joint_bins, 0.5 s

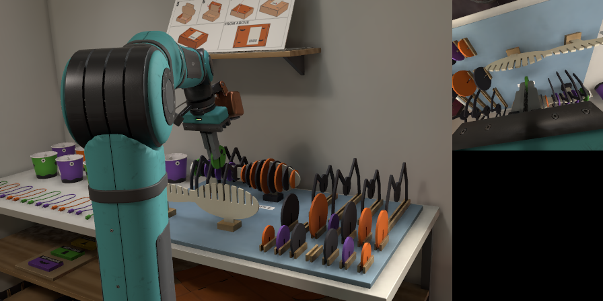R joints -29 -5 100 -8 72 29, 597 263 201, 26 0 -96, -2 100 -1, 4. Camera -346 -433 475, 80 56 -22, 56 -83 -6

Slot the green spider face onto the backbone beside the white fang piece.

91 147 114 120 129 167 0
